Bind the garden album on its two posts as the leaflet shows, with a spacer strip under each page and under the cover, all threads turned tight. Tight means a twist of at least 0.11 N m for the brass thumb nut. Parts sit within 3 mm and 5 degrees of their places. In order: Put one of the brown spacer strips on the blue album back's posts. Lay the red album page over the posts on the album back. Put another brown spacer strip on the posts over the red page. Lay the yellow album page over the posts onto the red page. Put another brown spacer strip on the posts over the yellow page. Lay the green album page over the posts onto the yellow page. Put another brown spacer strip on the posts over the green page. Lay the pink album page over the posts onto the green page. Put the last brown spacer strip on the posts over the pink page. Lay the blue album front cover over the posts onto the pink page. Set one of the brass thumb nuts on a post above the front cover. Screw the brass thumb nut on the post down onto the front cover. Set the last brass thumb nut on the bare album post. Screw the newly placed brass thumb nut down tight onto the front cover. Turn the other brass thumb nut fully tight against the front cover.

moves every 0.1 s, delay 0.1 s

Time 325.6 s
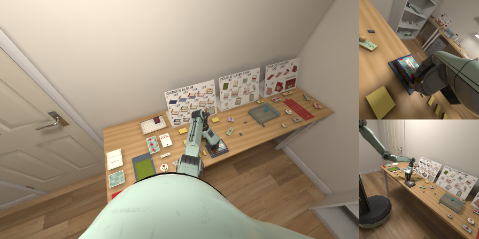C552 R560713368502600499571498429016t517538649i531572650m508573650r487552568e515644304 E490552

Rt500499500i500502500m500501500
Rt500499500m500502500
Rt500496500i500504500m500504500
Rt500495500m500504500
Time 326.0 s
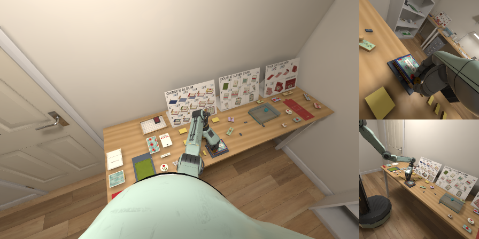C552 R560713368502600498570498429020t517535649i531575650m508575650r487552568e516644305 E490552

Rt500497500
Rm500503500
R500500500500496500500
R500500500500482500500
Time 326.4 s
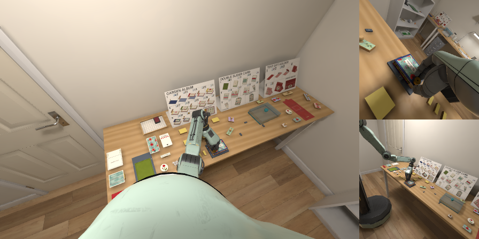C552 R560713368501600498571498429027t517532649i531578650m508578649r487552568e516644305 E490552

R500499500500467500500
R499499499501460500500t501501500i500501500r500498505
R499500499501459500500t502501500r500499506
R500500499500459500500i500501500r500499506
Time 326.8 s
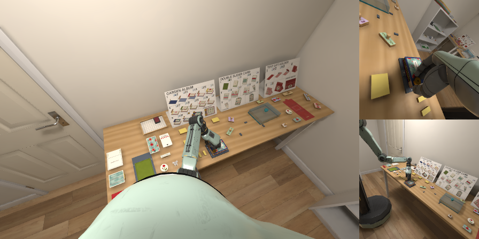C552 R560713368501600499596499472028t517532649i531578650m508580649r487550570e512652292 E490552

R500500500500461500500i500501500r500499506
R500501500501463500500t501500500r500499505
R500500500501464500500r500499504
R500500499501466500500
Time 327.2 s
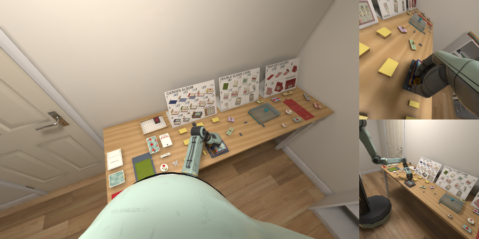C552 R560713368501600499595499530028t519532649i531579650m508580649r487549578e509659274 E490552

R500500499501469500500r500499502
R500500500501471500500
R500500501501472500500
R500500500501474501500
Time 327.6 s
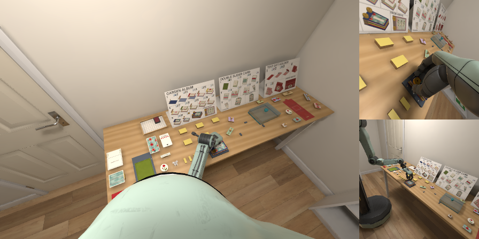C552 R560713368502600500571499571028t519532649i531579650m508580649r487548580e509661264 E490552

R500500500501474501500
R500500500501474500500
R500500500501474500500
R500500500500473501500
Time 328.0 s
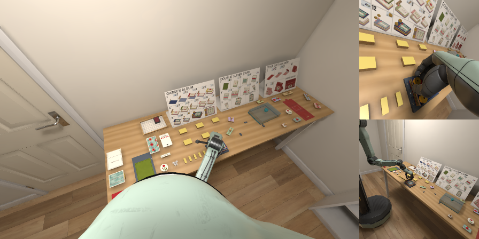C552 R560713368501600501537498593028t519532649i531579650m508580649r487548580e511661262 E490552

R500500500500473501500
R501500500500472500500
R501500500500469500500
R500500500500467500500
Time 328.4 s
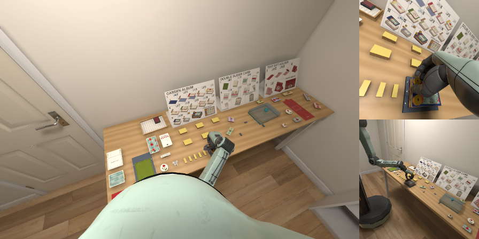C552 R560713368500600502494498600028t519532649i531579650m508580649r487548580e516660266 E490552

R500500500499466500500
R500500500499464501500
R501500500499461501500
R501501500499460500500
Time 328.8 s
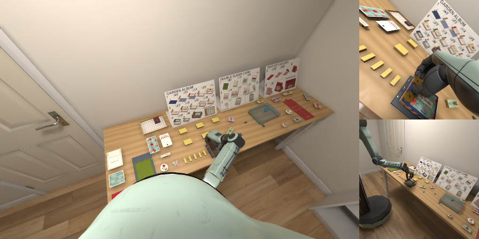C552 R560713368499600502443498582028t519532649i531579650m508580649r487548580e526655277 E490552

R500501500499461500500t500501500
R500500500499473501500t500504500i500496500m500496500
Rt500504500
R499500499t500504500i500496500m500496500
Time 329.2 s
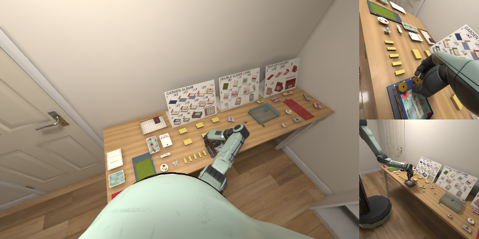C552 R560713368498600501412498547024t520535649i531577650m508578650r487548580e537646290 E490552

R499500499500500500500t500504500i500495500m500496500
Rt500499500i500499500m500499500
Rt500503499r500500499
Rt501507498i499499499m500498499r500500497
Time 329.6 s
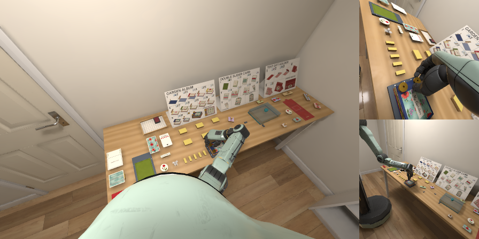C552 R560713368498600501412498547019t520536649i531574650m508575650r487548580e538646291 E490552

R500500500500501500500t501510498i499497499m500497499r500500496
R499500500500514500500r500500496
R499499500500531500500i500495499m500496499r500500496
R499499500500538500500r500500497
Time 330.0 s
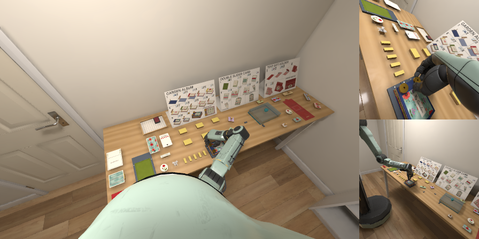C552 R560713368498600501420498560016t519539648i530574650m508574649r487548576e536647288 E490552

R499499500500539500500t502508498r500500497
R500500500500538499500r500501497
R500500500501537499500t503509498r500501497
R500499500501535499500r500501497
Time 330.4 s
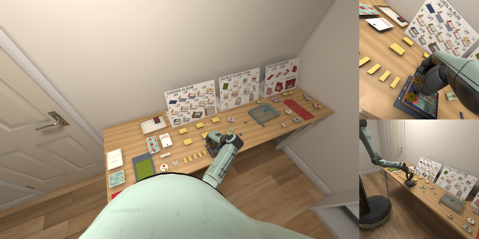C552 R560713368499600501467499594015t518539648i531573650m508573649r487549571e524656274 E490552

R500499500501532500500
R500500501500530500500t504507498i499497499r500501498
R500500501500529499500t504506498i499498499
R500500501500527499500t505506498r500502499
